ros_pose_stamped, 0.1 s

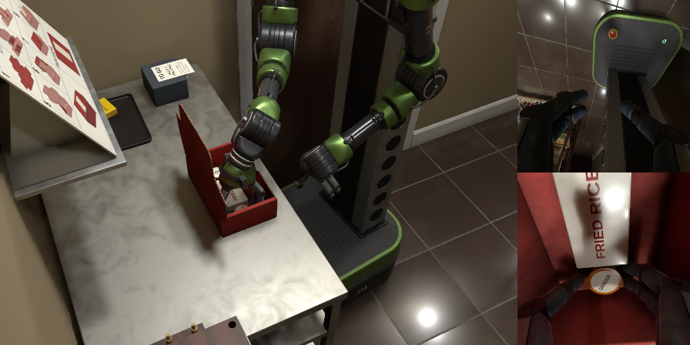R 502 215 885, 1 15 -99, -99 11 0, 51, tips 0 -35 145, 12 33 146, -12 34 147. L 173 153 719, -41 2 -91, 2 -100 -3, 43, tips 0 31 146, 12 -29 146, -12 -30 147. Base. Camera 951 1010 2013, -36 -57 -74, -84 54 0
right_pose: {position: {x: 0.5021, y: 0.2149, z: 0.8850}, orientation: {x: -0.664, y: 0.744, z: 0.052, w: 0.056}}
right_gripper: {position: 0.0513}
right_thumb: {thumb_x: 0.0000, thumb_y: -0.0349, thumb_z: 0.1454}
right_index: {index_x: 0.0115, index_y: 0.0335, index_z: 0.1465}
right_middle: {middle_x: -0.0115, middle_y: 0.0335, middle_z: 0.1467}
left_pose: {position: {x: 0.1729, y: 0.1530, z: 0.7193}, orientation: {x: -0.978, y: -0.015, z: 0.207, w: 0.012}}
left_gripper: {position: 0.0430}
left_thumb: {thumb_x: 0.0000, thumb_y: 0.0308, thumb_z: 0.1456}
left_index: {index_x: 0.0115, index_y: -0.0291, index_z: 0.1462}
left_middle: {middle_x: -0.0115, middle_y: -0.0296, middle_z: 0.1465}
base: {forward: 0.0000, left: 0.0000, turn_left: 0.000}

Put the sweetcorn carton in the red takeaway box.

right_pose: {position: {x: 0.5000, y: 0.2117, z: 0.9381}, orientation: {x: -0.660, y: 0.747, z: 0.052, w: 0.055}}
right_gripper: {position: 0.0629}
right_thumb: {thumb_x: 0.0000, thumb_y: -0.0429, thumb_z: 0.1453}
right_index: {index_x: 0.0115, index_y: 0.0425, index_z: 0.1465}
right_middle: {middle_x: -0.0115, middle_y: 0.0425, middle_z: 0.1467}
left_pose: {position: {x: 0.1731, y: 0.1531, z: 0.7193}, orientation: {x: -0.978, y: -0.015, z: 0.206, w: 0.012}}
left_gripper: {position: 0.0434}
left_thumb: {thumb_x: 0.0000, thumb_y: 0.0303, thumb_z: 0.1451}
left_index: {index_x: 0.0115, index_y: -0.0297, index_z: 0.1457}
left_middle: {middle_x: -0.0115, middle_y: -0.0300, middle_z: 0.1460}
base: {forward: 0.0001, left: 0.0000, turn_left: 0.000}
